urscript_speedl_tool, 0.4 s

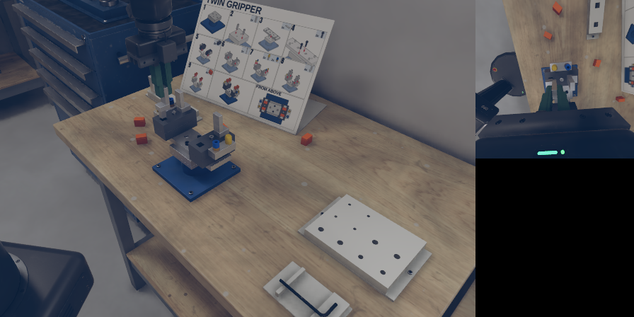R -161 387 716, 0 100 0, 73 0 68, 9. Base. Camera 1386, 0 63 78, 100 1 0

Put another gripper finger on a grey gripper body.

speedl(in_tool([-0.001, 0.002, 0.024, 0.00, 0.00, 0.00]), a=5)
rq_move(255)
set_base([0.000, 0.000, 0.000])
